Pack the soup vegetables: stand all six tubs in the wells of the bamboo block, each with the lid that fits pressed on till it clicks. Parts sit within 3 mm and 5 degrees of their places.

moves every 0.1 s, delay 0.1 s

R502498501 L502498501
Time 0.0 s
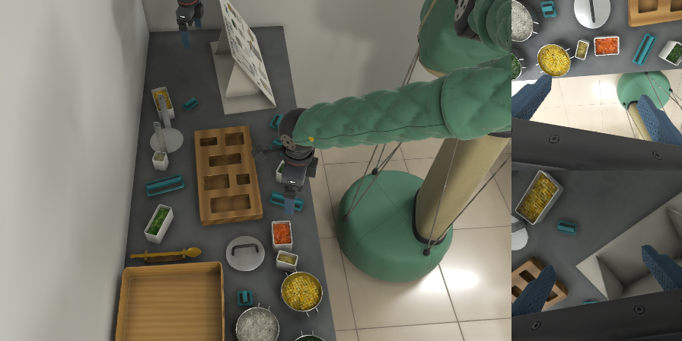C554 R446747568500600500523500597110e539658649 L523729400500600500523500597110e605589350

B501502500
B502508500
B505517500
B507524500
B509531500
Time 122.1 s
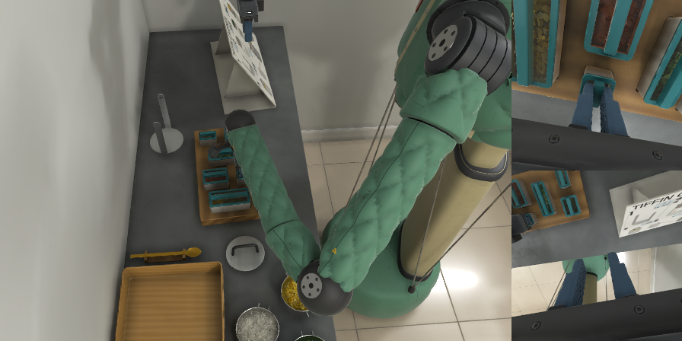C554 R494710521500600500485500599030e539617633 L489790458500600500485500599011e540733342

hold
hold
L501495500
L501486500
L502474499500500500540
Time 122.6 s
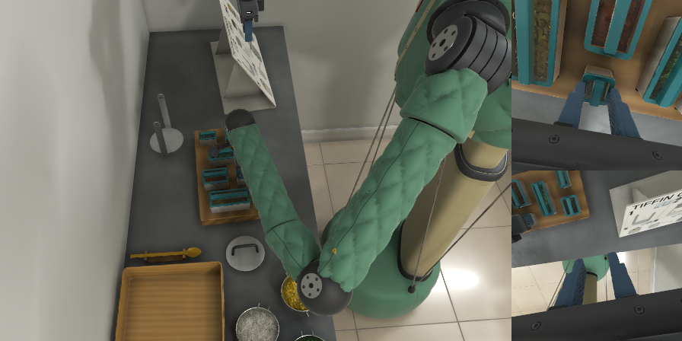C554 R494710521500600500485500599030e539617633 L489789458500600500485500599030e540732342

L506463496500500500540
L513459491500500500540
L523461482499500500540
L532468474499500500540
L538475467500500500540
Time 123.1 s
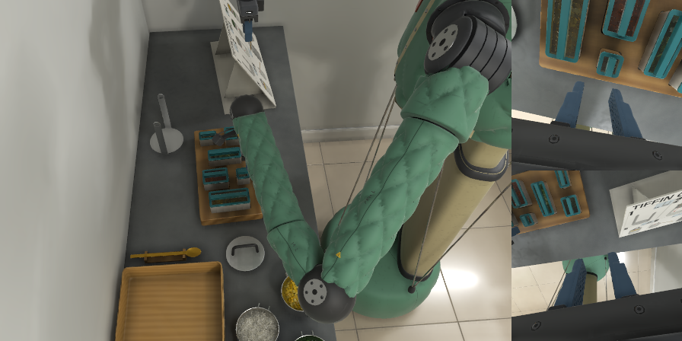C554 R494710521500600500485500599030e539617633 L496770452500600500485500599045e540726336

L540482466500500500525
L537488469
L531492474
L523495481
L516497488
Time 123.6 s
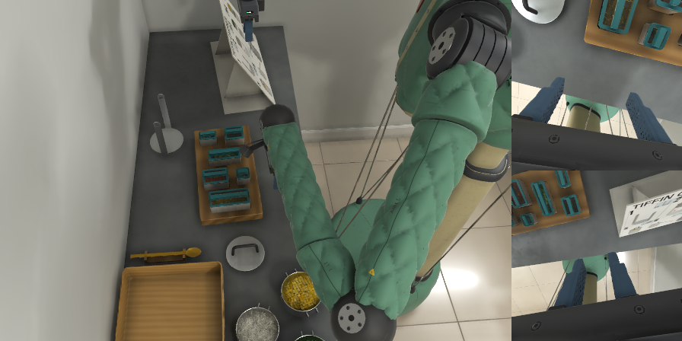C554 R494710521500600500485500599030e539618633 L514763435500600500485500599080e552709317

L508498495
hold
hold
hold
hold
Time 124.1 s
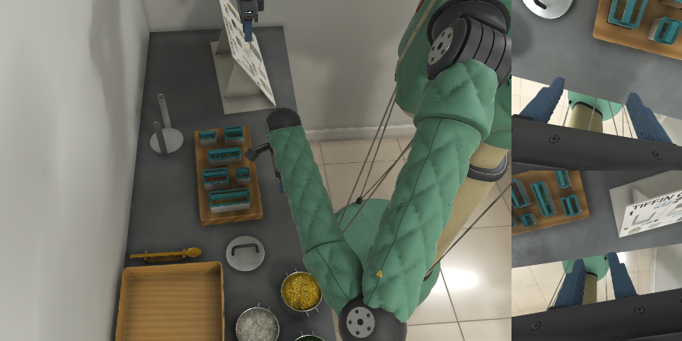C554 R494710521500600500485500599030e539618633 L517763433500600500485500599080e555705313

hold
hold
hold
hold
hold
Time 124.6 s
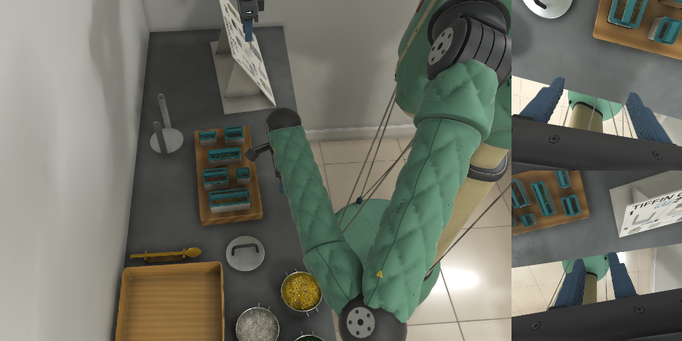C554 R494710521500600500485500599030e539618633 L517763433500600500485500599080e555705313

hold
hold
hold
hold
hold
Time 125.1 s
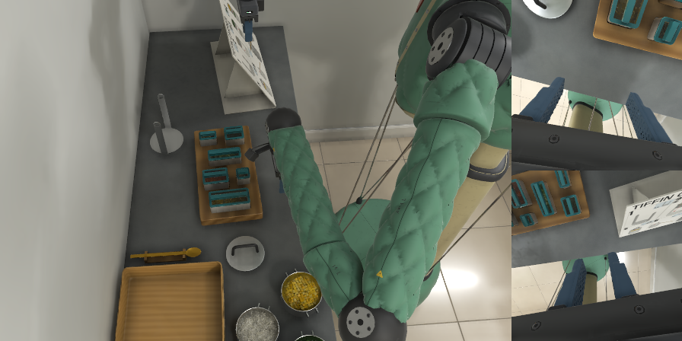C554 R494710521500600500485500599030e539618633 L517763433500600500485500599080e555705313

done
